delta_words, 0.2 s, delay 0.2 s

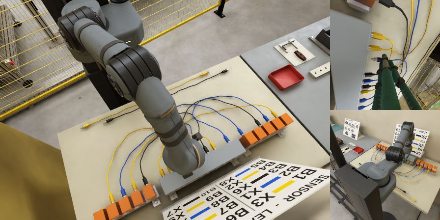R 5 747 173, -10 97 24, -99 -12 7, 19. Base. Camera 1683, -3 89 45, 100 4 0

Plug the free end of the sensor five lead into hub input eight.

R right 10 near 22 tipaway 0 close 9 B500500500
